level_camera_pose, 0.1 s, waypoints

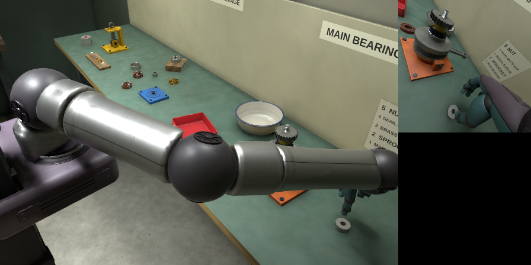R 356 608 555, 0 100 1, 37 0 93, 43, tips 15 18 125, 24 76 126, 6 76 126, -10 41 66, -22 39 60. Base. Camera 692, 0 58 81, 100 1 0
R589652389500600501537500593043t500500500i500500500m500500500r500500500l500500500 B500500500

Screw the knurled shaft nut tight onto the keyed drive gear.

R591662386500600500538500592043t500501500i500499500
